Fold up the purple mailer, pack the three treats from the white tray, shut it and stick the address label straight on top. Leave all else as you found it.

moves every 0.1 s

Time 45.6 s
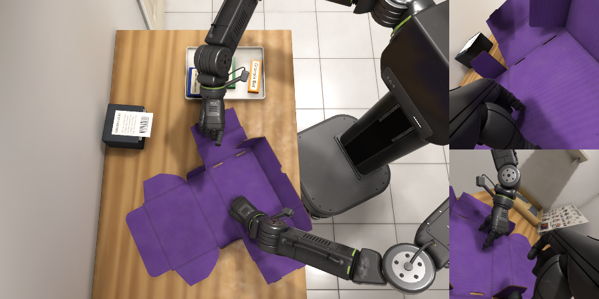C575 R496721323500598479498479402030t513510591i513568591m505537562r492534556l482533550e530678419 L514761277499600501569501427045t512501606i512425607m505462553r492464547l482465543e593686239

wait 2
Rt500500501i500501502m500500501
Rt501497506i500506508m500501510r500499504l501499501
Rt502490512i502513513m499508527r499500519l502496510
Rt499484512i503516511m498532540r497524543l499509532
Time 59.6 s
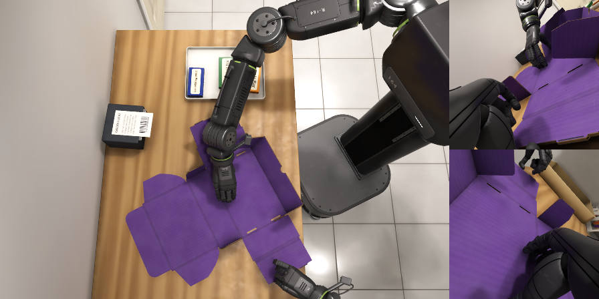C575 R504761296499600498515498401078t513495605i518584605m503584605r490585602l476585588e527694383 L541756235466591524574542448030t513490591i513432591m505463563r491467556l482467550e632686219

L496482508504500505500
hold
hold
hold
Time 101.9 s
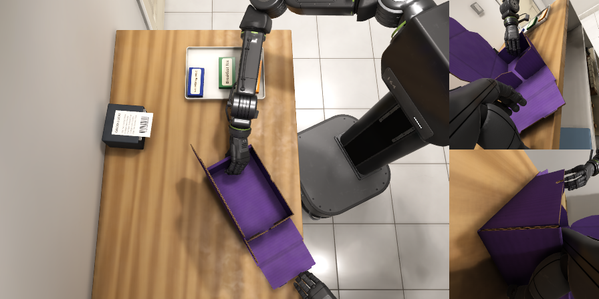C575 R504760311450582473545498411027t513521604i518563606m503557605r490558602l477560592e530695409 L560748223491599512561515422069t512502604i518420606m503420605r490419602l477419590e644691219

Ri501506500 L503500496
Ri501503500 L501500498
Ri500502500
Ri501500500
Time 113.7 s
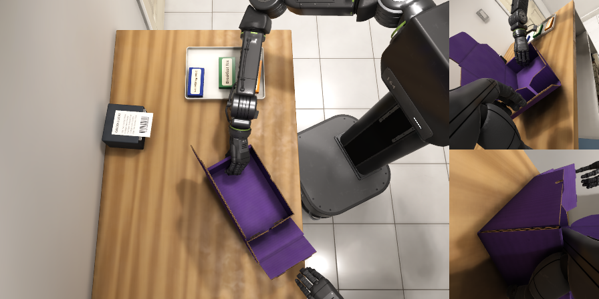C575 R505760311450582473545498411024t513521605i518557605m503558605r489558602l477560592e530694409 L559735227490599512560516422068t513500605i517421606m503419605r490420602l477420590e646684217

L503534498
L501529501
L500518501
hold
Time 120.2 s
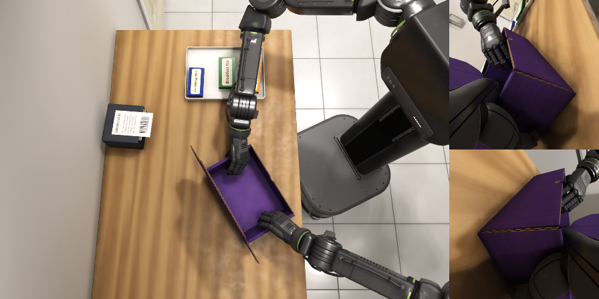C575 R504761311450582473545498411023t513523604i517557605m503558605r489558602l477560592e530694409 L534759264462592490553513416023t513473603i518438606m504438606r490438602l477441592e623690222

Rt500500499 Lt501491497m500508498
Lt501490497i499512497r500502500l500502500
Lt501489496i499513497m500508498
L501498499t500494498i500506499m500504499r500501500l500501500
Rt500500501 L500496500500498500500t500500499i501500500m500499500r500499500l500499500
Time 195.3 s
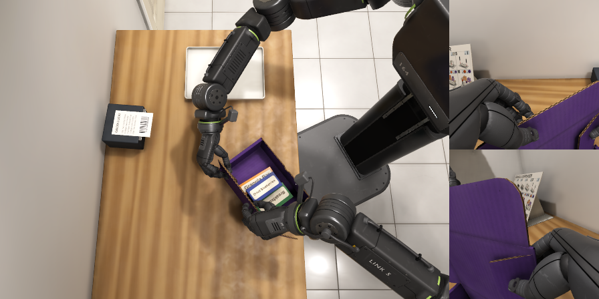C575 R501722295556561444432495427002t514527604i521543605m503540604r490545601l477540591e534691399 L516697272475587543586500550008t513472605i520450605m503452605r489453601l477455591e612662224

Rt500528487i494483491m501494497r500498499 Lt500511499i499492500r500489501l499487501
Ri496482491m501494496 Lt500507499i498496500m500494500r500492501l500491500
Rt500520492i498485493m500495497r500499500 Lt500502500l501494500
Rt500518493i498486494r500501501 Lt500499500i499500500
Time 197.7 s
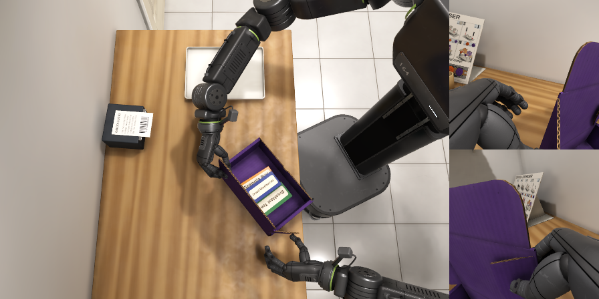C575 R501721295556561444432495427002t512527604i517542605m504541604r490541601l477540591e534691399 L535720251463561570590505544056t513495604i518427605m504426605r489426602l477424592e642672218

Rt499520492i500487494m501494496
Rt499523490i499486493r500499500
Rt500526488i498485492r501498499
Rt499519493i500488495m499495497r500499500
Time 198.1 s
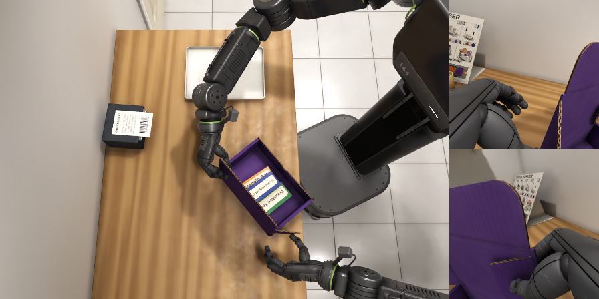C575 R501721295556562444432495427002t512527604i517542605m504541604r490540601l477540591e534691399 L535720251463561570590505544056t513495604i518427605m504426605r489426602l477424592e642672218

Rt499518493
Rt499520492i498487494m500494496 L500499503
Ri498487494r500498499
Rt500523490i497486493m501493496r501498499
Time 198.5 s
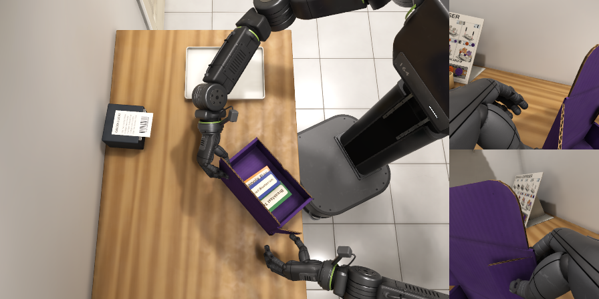C575 R501721295556561444432495427002t512527604i519542605m503541603r489540601l477540591e534691399 L534720251463561570590505544056t513495604i518427605m504426605r489426602l477424592e642672218

Rt500527488i496486492m501492496r501497499
Rt499519493i498489495m502494497r501498499
hold
Rm498495497
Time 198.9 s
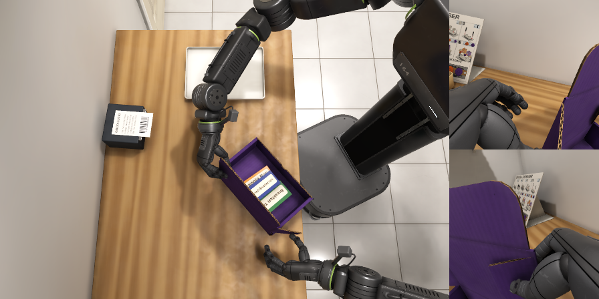C575 R501721295556561444432495427002t512527604i514541605m505541604r490540601l477540591e534691399 L535720251463561570590505544055t513495604i518427605m504426605r489426602l477424592e642672218

R500499501500501500500t500523491i502487494m499494497 L501499499t500501501
R499500502500504500500t501524490i502486493m500493496 L500500495500499501500
R497500503500506500500t501526490i501484493m501491496 L499500491500498501500
R495500504500508500500 L497500489
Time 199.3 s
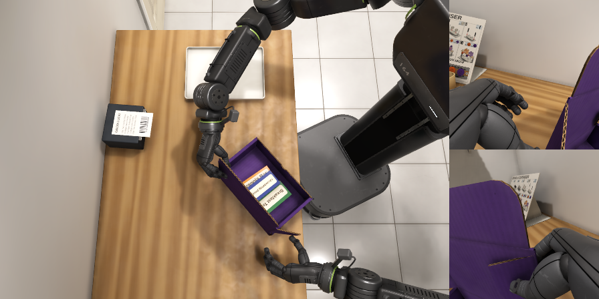C575 R500721296553561442429495430002t512527604i517542605m504541604r490540601l477540591e534691400 L534721249462561569589505545057t513496605i518427605m504426605r489426602l477424592e642673218

R494499505500509500500 L493500490499499500500
R493500505500510500500t501528488i498484492m501490495 L487500492499502500500t500499499
R493500506500510500500t500527489i498486493m501491495 L481500494499505500500
R492500506499509501500 L479500496500507500500
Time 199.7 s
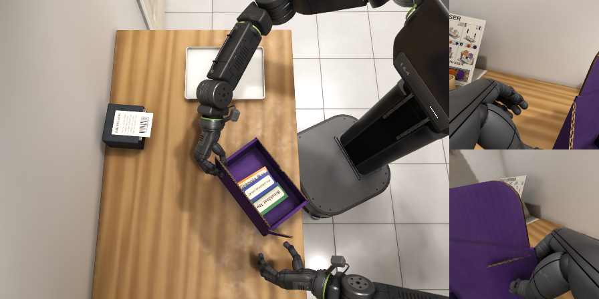C575 R498721297548562437423495437002t512527604i518541605m503540605r490540601l477540591e534690403 L531721247463562569590505543056t513495604i518427605m504426605r489426602l477424592e640676219

R492499505499508500500t501530486i498484492m501490494r500497498 L478499497500507500500
R492499505500508500500t501528488i498485493 L478499498500507501500
R493499505500508500500t502531485i498483491m501489493 L478499498500507501500
R493499505500507500500t501526489i498485493m500491494r501498499 L479499498500507500500
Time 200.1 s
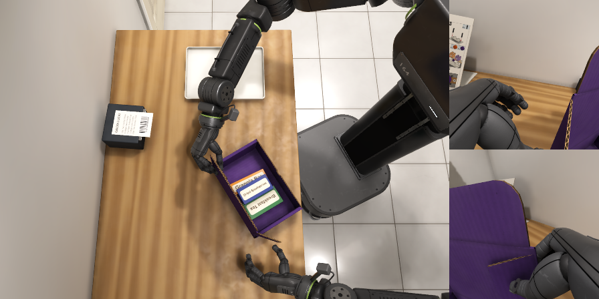C575 R495721298541562433417495444002t512527604i517541605m504540605r489540601l477540591e534689405 L523721245469561573593506535056t513495604i518427605m504426605r489426602l477424592e632682222

R493499505500507500500 L480499498500506500500
R494499504500506500500 L481498498500505500500
R494499504500506501500 L483499498500505500500
R496499503500505500500e498495501 L485499499500504500500
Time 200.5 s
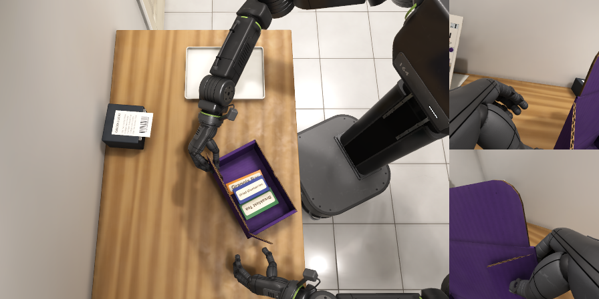C575 R492721299536562430413495451002t512527604i518541605m505540605r490540601l477540591e533688406 L516721244475561575596505528056t513495604i518427605m504426605r489426602l477424592e624684226

R497499503e498496500 L490499500500503500500
Ri498486494e499497499 L495499500
hold
hold
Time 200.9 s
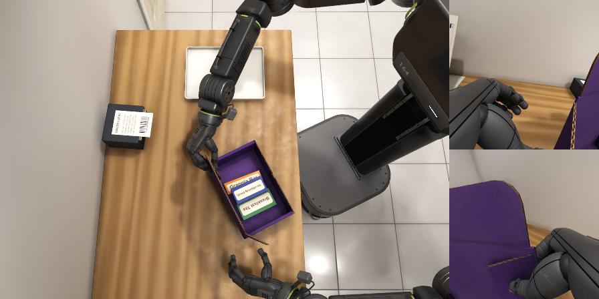C575 R491721299535562429412495453002t512527604i517541605m505540605r490540601l477540591e533686407 L514721244476561576596505526056t513495604i518427605m504426605r489426602l477424592e620685227

hold
hold
L504499508499500500500t500501500i500499500m500499500r500499500l500499500
L507499514t500502500i500498500m500498500r500498500l500498499
R501500501500502501500 L508499519t500503500i500497500l500498499
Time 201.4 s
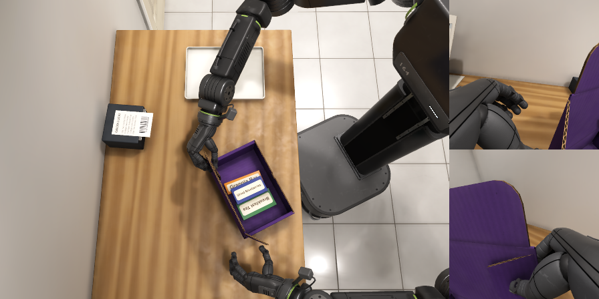C575 R491721299535561429412495453002t512527604i516541605m505540605r490540601l477540591e533686407 L515721246476562575596505526058t513496604i518426605m504425605r489425602l477425592e621685227

L507498520i500498500
R502500501500503500500 L505499521t500504500i500497500m500497500r500497500l499496498
R502500501500503500500t502528487i499485493m500489493 L502499521i500498500m500498500r500498500e499495498
R501500501500503500500t503531485i499484492m500488493r500497498 L498499520
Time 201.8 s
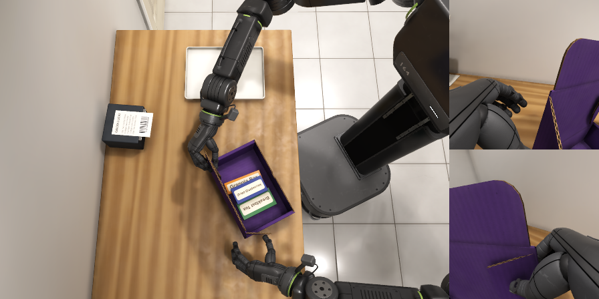C575 R491721299533562428411495455002t512527604i517541605m504540605r490540601l477540592e533686407 L517721252476562575596505526063t512498604i518423606m504423605r489422602l477424591e623684226

R501500500499503500500t503535482i499482491m500487492r500496498 L497499519
Rt504536481r501496498 L498499514t502502501
R501499500500502500500l500499500
Ri498482490m501487491r501495498
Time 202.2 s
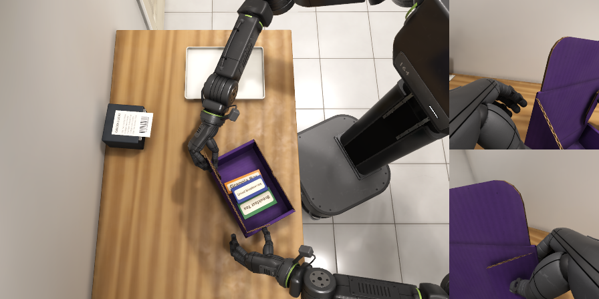C575 R491721299531561427410494457001t512527604i517541605m504540605r490541602l477540592e533686407 L516720257476562575596505526066t511501605i518422606m504423605r489422602l477424591e622683226

Lt502499500
Rl501498499
Lt503498500
Rt504534482i498483491l502499499 L500500504500498500500t501497500i500501500r500501500l500498499
L499499510500497500500t501493501i500503500m500502500
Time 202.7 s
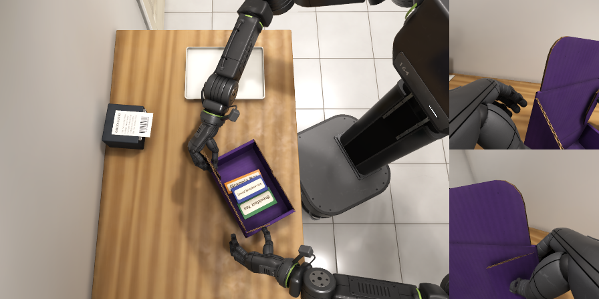C575 R491721299530562427410494457001t512527604i518541605m504540605r489541602l477539591e533686407 L515721257476562575596505526066t512501605i518422606m504423605r489422602l477423591e622683226

Rt504533483i498484492r502494497 L497499514t501483501i499508501m500505500r500503500l499500500
L494499516500498500500t502470498i499515500m500509499l499500500
L490500514t502472497i499514499m500508499r500505500l499502500
Rt503532484i498483491r501495497l501500500 L487500511t503471492i500517497m500511499
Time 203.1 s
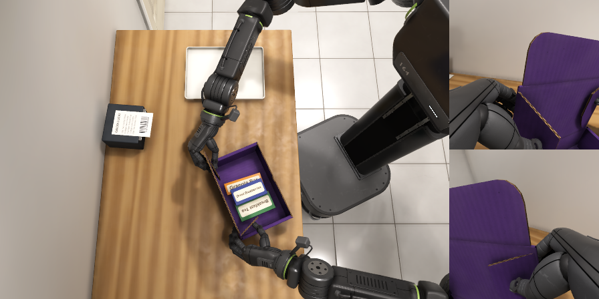C575 R491721300530562427410494458001t512528604i518542605m504540605r490540601l478539591e533686407 L514721261475562574596505528039t511482605i517433606m504429605r489425602l477426592e620681226

L488500509t501516500i501494500m500498501l500499500
Lt501524501i501491500l500498499
Lt501530501i501487500l499497499
Rt503531485i498483492r500497498l499500500 Lt502519498i500496499l499498499
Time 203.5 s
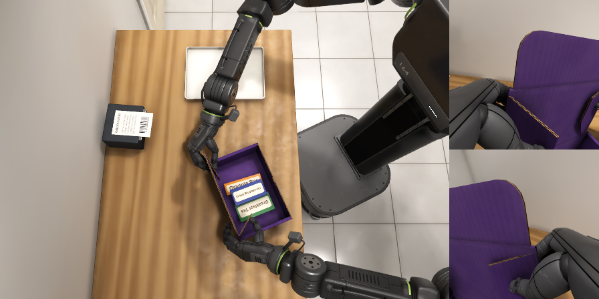C575 R491721299530562427410494458001t512527604i518542605m504540604r490539601l478539591e533687407 L510721263474562574596505529053t512495604i518428605m504429605r489428602l477427592e617682227

Lt501503500i500508500m500507500r500505500l500503500
Lt500499501i500513501m500512500r500511500l500510500
L501500501i500513500m500512500r500512500l500512500
Rt502529487i498485493m501488492 Lt500497501i500505500m500505500r500507500l500508500
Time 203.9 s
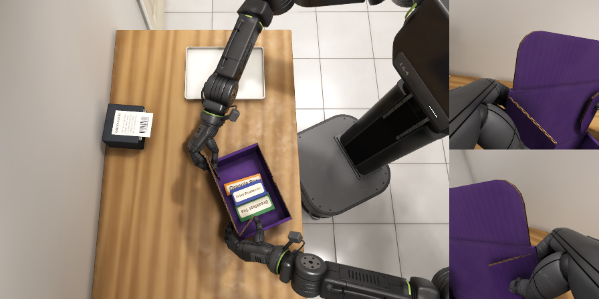C575 R491721299530562427410494458001t512527604i518541605m504540604r490540601l477539591e533687407 L510721263474562574596505529052t512501604i518436606m504437606r489435603l477433592e617682227

Rt502530486i498484493m501487492 Lt500489500i500499499m500498499
Rt503532485i498483492m501487491
Rt502525490i498488495m501489493r501498499 Lt501488500i500501499m500499499r500502500l500502500
Rt501523491i499489495 Lt501493500i500505499m500502500r500503500l500503500
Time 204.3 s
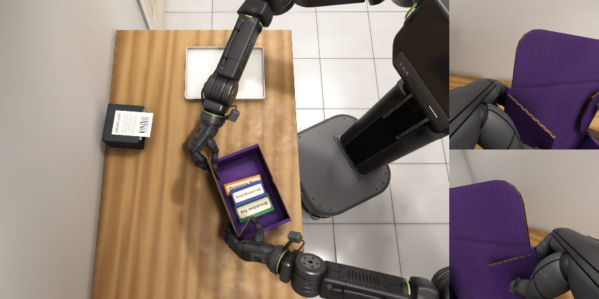C575 R491721299530562427410495458001t513527604i518541605m504540604r490539601l477539591e533687407 L510721263474562574596505529043t512493604i518437605m504438605r489440602l477438592e617682227

L502500502t501494500i500507499m500503500r500504500l500504500
Ri496492496r500499499 Lt501495500i500506500m500504500r500504500l500504500
R502500501500497500500t501530487i495493497 Lt501493500i500506500m500504500r500504500l500504500
R502500501500493500500t501528489m501491494 L501500502t501492499i499507499m500504500r500504499l500503500
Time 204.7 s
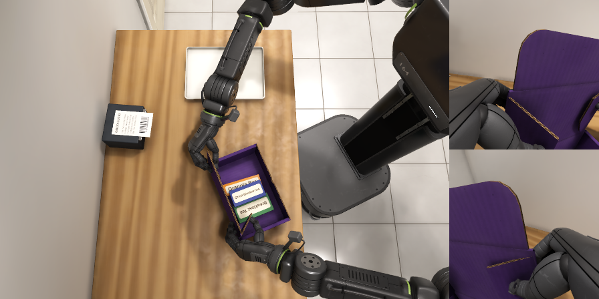C575 R491721299531562428410495457002t512526605i518541605m504539604r490540601l477539591e533686407 L510721263474562574596505529036t512490605i518442605m504442605r489444603l477443592e617682227

R501500500500489500500t502528488i498489495m501489493 Lt501490499i499508499m500504500l500503500
R501500500500486500500t503530486i498485493m501488492 L501501503t501489498i499509498m500505499r501503499l500504500
R502499500499487500500t503532484i497484492m502487491 Lt501488498i500510498m500505499l500504500
Rt501531486i495487494m501489492r500500501 Lt501488499i500510498m500506499l500504500
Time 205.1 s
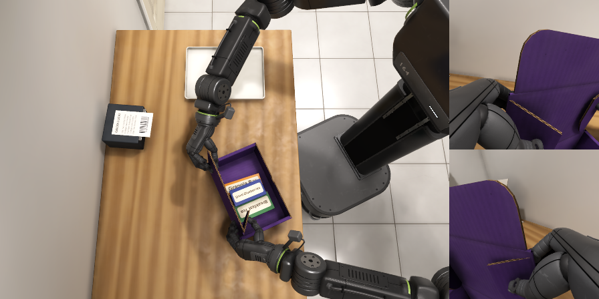C575 R491722299540562432416495445001t513526605i520541605m504539604r490539600l477539591e533687405 L510721264474562574596505529024t513483604i517447604m504447604r490447602l477447592e617682227

R502499500t502533483i496485492m501488492r500500501 Lt500489498i500510497m500505499l500503500
Rt501526489i498488495m501490494 Lt500489498i500510497m500505499l500503500
Rt501524490i500489495 Lt500489497i500511497m500506499r500501500l500504500
Ri498490496 Lt500489497i499510497m500505499
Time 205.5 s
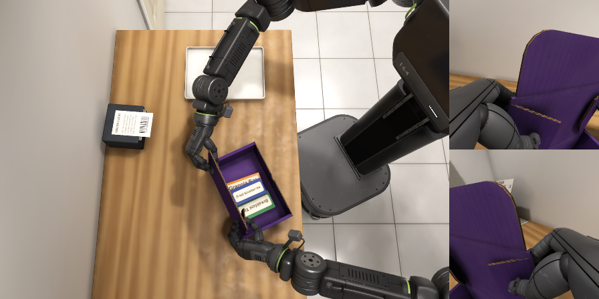C575 R492722299543561433418494443002t513526605i520541605m504539604r490539601l477539591e533688404 L510722264474562574596505529011t513476603i518453603m504452603r490448602l477451592e617682227

Rt501526489i497489495r500499500 Lt500489497i499509497l500503500
Rt502529487i500487494m501489493r500499499 L500499502t499493499i499508498m500503500l500503500
Rt501525490i498491496m501490494 Lt500492498i500508497r500501500
Rr500499500 Li500508498m500502500
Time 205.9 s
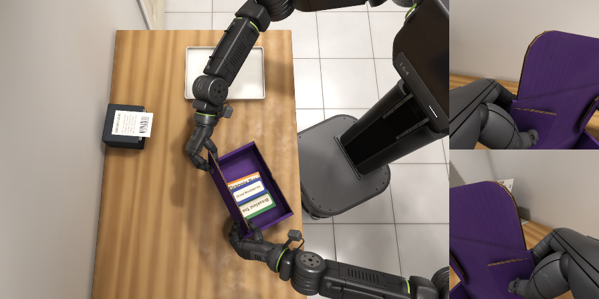C575 R492721299542561433418494443002t513526605i519541605m503539604r490539601l477539591e533688404 L510721264474562574596505529004t513472603i517456603m504456603r490449602l477455592e617682227

Lt500491497i500508497m500502499
Lt501487496i499509496m500503499r500502500
Lt501484494i499511495m500504498
Lt501483493r500502499
Rt500519493i498492497m501492495 Lt501484494m500505498l500501500
Rt500507498i499497499m501497498 Lt500495499i499504499m500502500r500499500
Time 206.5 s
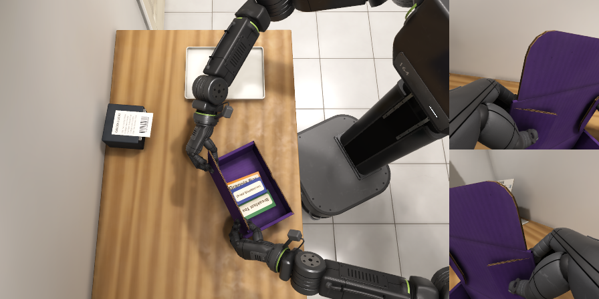C575 R492721299542561433418494443002t513526605i519541605m504539604r490539602l477539591e533688404 L510721264474562574596505529003t513472603i518456604m503457603r490452601l477456592e617682227

Rt500499500i500501500m500501500r500501500 Lt500501500i499500500m500499500l500499500
Rt500499500r500502500l500502500 Lt500502500i500499500m500498500r500497501l500498500
Rt500499500i500502501m499502500r500503500l500503500 Lt500502500i500498500m500497500r500497500l500497500
Rt500499499i500504501m499503500r500503500l499503500 Lt500502500i500497500m500497500r500496500l500496500
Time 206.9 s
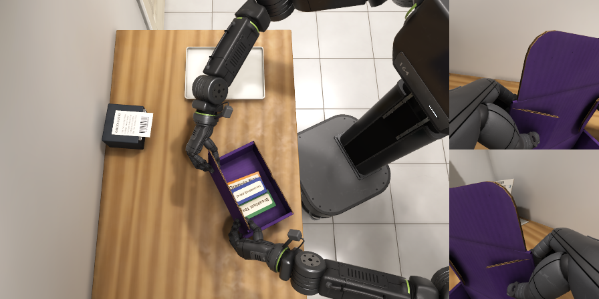C575 R491721299542561433418494443007t513522605i519542605m503541604r490541601l477541591e533688404 L510721264474562574596505529009t513476603i518454604m503455604r490449601l477454592e617682227

Rt500497499i500506500m499508500r500508500l499506500 Lt500505500i500491500m500492500r500494500l499493500
Rt500493499i500519499m500512501r500514501l499515501 Lt500512500i500482500m500486501r500489501l500486500
Rt500487499i500525496m500516501r500517501l499518501 Lt500513501i499480500m500485502r500490501l500484500
Rt500487499i499525495m501514501l501518500 Lt500512501i500489501m500489502
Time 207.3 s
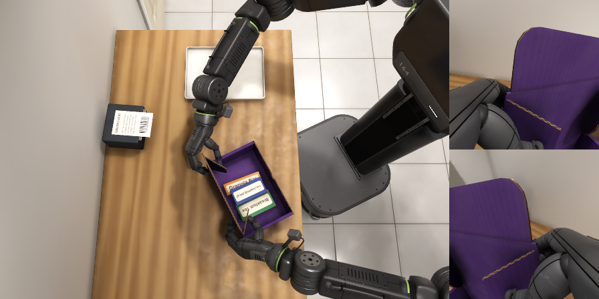C575 R492721299543561433418494443034t513512604i519562604m503555605r490556602l476557592e533688404 L510722264474562574596505529037t512488604i517436604m503441605r490438602l477439592e617682228

Rt500489499i499510499m500511500r500510500l501511500 Lt500508501i500498501m500494501l500493499
Ri499499502r500506500l501506500 Lt501504500
Rm500503500
Rt500500501i500495502 Lt501499500l500499500
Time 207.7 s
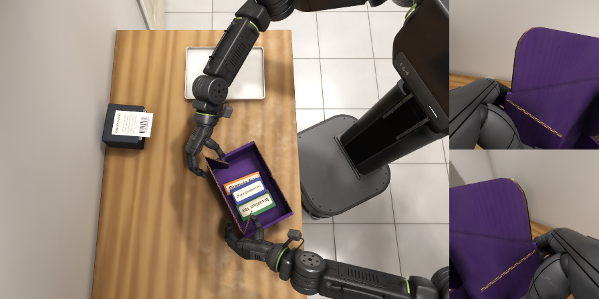C575 R492721299543561433418494443048t512504603i518565605m503563605r490563602l477565592e533688404 L510722264474562574596505529045t512494604i518437605m503437606r490437602l477435591e617682228

Rt500502501 Lt501497500
Rt501504501 Lt501496500
Rt501505501 Lt501495500
Rt501505501 Lt501495500
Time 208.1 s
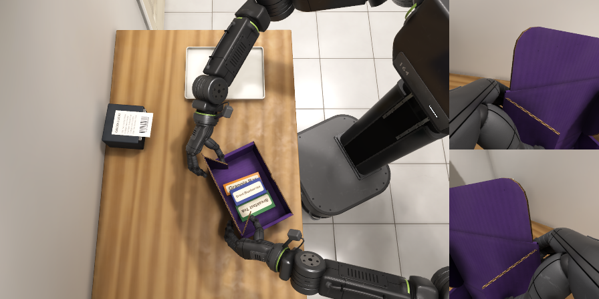C575 R492721299543561433418494443044t512507604i518563605m503563605r490564602l477565592e533688404 L510722264474562574596505529042t512491604i518437605m503437606r490437602l477434592e617682227

Rt501505501 Lt501495500
Rt501504500
Rt500504500 Lt501497500
hold
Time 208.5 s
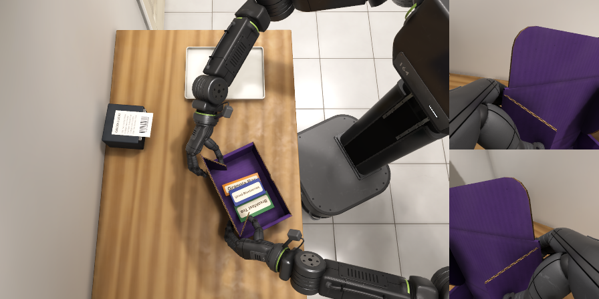C575 R492721299543561433418494443040t513511605i518563605m503563605r490564602l477565592e533688404 L510722264474562574596505529039t513488604i518437605m503437606r490437602l477434592e617682227

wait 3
Rt501501499
hold
hold
R501499501
R501499504t501500500 L504499499
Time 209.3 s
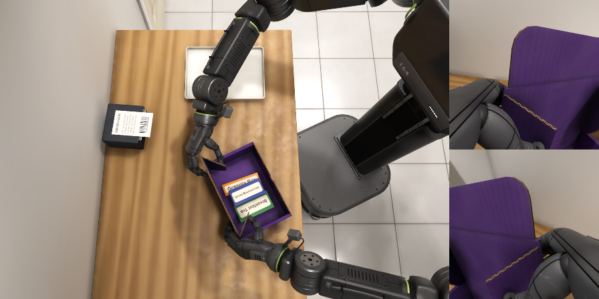C575 R492721299543561433418494443039t513512604i518563605m503563605r490564602l477565592e533688404 L510722264474562574596505529038t513487604i518437605m503437606r490437602l477434592e617682227

R501499508t500500501 L507499497t500500501
R501499511 L509499495
R502499512 L510499494
R501499512 L510500494t500499500
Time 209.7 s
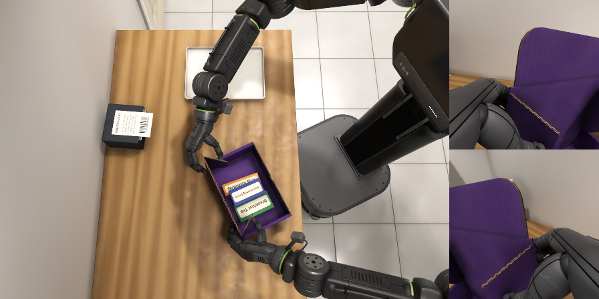C575 R492721302543561433418494443040t513511605i518563605m503563605r490564602l477565592e534688407 L512721263474562574596505529040t513488605i518436606m503437606r490437602l477434592e619682227

R501499512t500500499 L511500493
R498498515t500499500e501497508 L512499490
R496497518 L512497486
R494496520t500501500 L513496482
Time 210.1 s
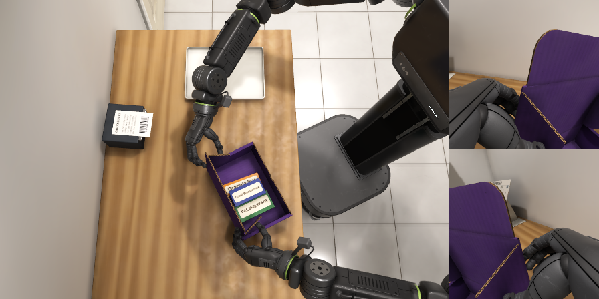C575 R491721307542561433418494443041t513510605i518563605m503563605r490564602l477565592e535687410 L515721259474562574596505529039t513488605i518436606m503437606r490437602l477434592e622682225

R494496522t500503500 L513496481
R493497522t500504500 L513496481t500499500
R493496521t500504500 L512496482t500498499i500502499
R495497515 L509497487i500501500
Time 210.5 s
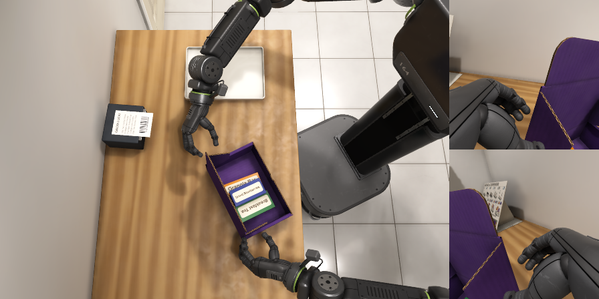C575 R489720313542561433418494443038t513513605i518563605m503563605r490564602l477565592e536687414 L519720254474562574596505529038t513487605i518436605m503437606r490437602l477434592e627682224

hold
R500499503 Lt500499500i500499500
hold
hold
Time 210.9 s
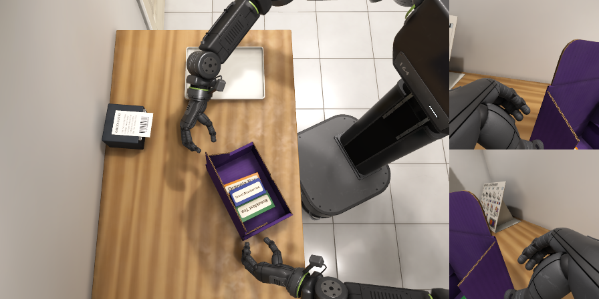C575 R487720316542561433418494443036t513515605i518563605m503563605r490564602l477565592e536687415 L520720251474562574596505529036t513485604i518437605m503437606r490437602l477434592e628682224

hold
hold
R502499500
hold
R502499500
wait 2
R501478506504501501500t500495500i500506500m500506500r500506500l500506500 L504479497496498498500t500495500i500504500m500505499r499504500l500505500
R500457510508502502500t500493500i500508500m500508500r500508500l501505500 L506459494491497496500e504460486
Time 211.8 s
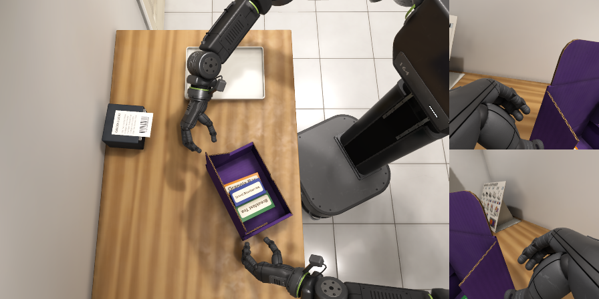C575 R488719316542562434418495443037t513514605i518564606m503564605r490565602l477567592e536686415 L520719251474562574596505529034t513484604i518437605m503437605r490437602l477435592e628681223

R500439512512503504500l501505500 L507442491487496494500i500504500m500504500
R501436507513503504500m500503500l500503499 L506438494486495493500t500492499i500503500m500502500r500502500
R502442489514503504500e485459491 L497440505485495492500t500499500i500501500m500500501
R503451469515504504500 L486445517484494492500t500493499i500504500m500502500
